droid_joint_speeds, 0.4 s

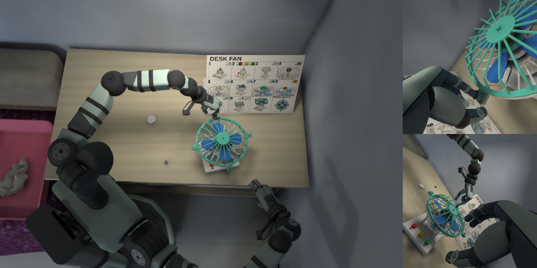R joints 152 75 41 91 48 -58 -115, 458 -329 310, 13 36 -92, 33 86 39, 52, tips 13 7 105, 20 72 105, 6 72 105, -8 34 55. L joints 99 22 89 71 58 -6 -87, 608 34 190, 1 0 -100, -64 77 -1, 12, tips 13 -22 104, 13 -58 106, 5 -36 62, -8 -34 55. Torso joints 702. Base. Camera 80 -349 1580, 29 23 -93, 72 -70 5

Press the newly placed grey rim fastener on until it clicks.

[0.01, 0.01, 0.00, 0.01, 0.01, 0.01, 0.00, 0.35, 0.000, 0.000, 0.000, 0.000, 0.000, 0.000, 0.000, 0.000, 0.000, 0.000, 0.000, 0.000, -0.02, 0.01, 0.08, 0.00, 0.06, 0.03, -0.02, 0.85, 0.000, 0.000, 0.000, -0.001, 0.005, -0.002, 0.000, 0.000, 0.000, 0.000, 0.000, 0.000, 0.001, 0.000, 0.000, 0.000]
